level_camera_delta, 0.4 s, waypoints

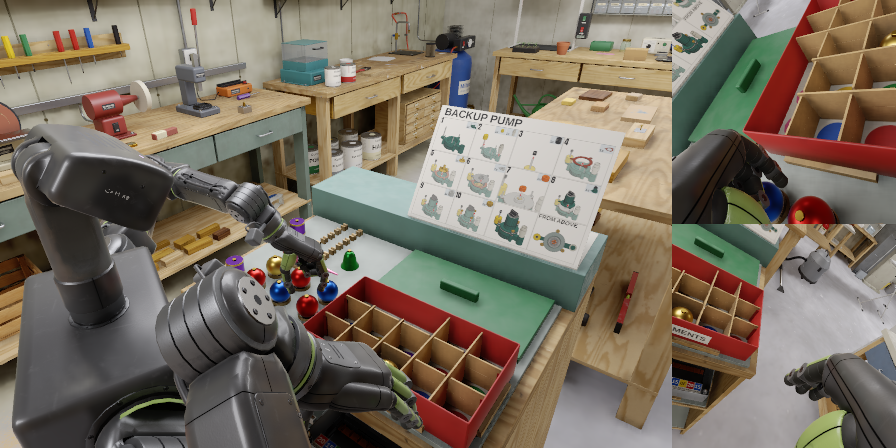R -4 406 304, 0 100 0, 87 0 49, 96, tips 15 -12 123, 21 106 124, 4 106 125, -13 107 122, -28 104 102. L -80 582 776, 1 100 -7, -100 0 -9, 30, tips 15 -16 124, 15 -77 126, 6 -43 74, -10 -40 66, -21 -39 60. Base. Camera 1531, -1 48 87, 100 3 0

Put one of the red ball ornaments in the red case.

R500500500 L500528501500499500503t500502500i500497500m500500500r500500499l500500500 B500500500
